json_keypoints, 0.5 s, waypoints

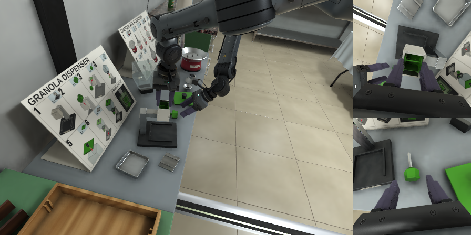R 442 -2 57, 70 13 -71, 19 -98 0, 62. L 511 146 192, 0 0 -100, 97 24 0, 38. Base. Camera 390 758 667, 8 -75 -66, -97 -20 11
{"right": {"points": [358.4, -18.3, 141.4, 434.0, 37.9, 56.6, 449.5, -42.6, 56.7]}, "left": {"points": [510.4, 146.2, 311.8, 538.6, 152.9, 191.9, 482.4, 139.2, 191.8]}, "base": [0.0, 0.0, 0.000]}

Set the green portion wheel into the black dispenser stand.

{"right": {"points": [358.4, -18.3, 141.4, 434.1, 38.0, 56.6, 449.6, -42.5, 56.7]}, "left": {"points": [510.1, 145.9, 311.7, 546.5, 154.5, 191.7, 474.1, 137.0, 191.6]}, "base": [0.0, 0.1, 0.000]}
